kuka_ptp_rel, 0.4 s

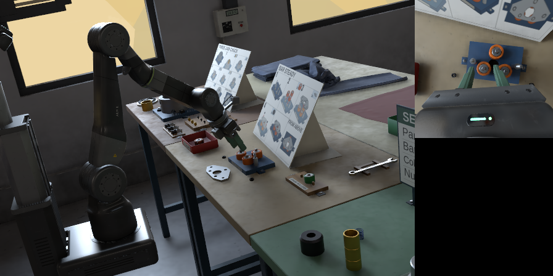R joints -21 24 104 -5 26 8, 539 106 70, 43 12 -89, 29 -96 1, 44. Torso joints 411. Base. Camera 116 -1507 697, 18 93 -33, 95 -25 -17

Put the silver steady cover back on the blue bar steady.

PTP_REL {A1 0.71, A2 -4.14, A3 -4.06, A4 3.89, A5 18.61, A6 -34.36}
GRIP(87.8)
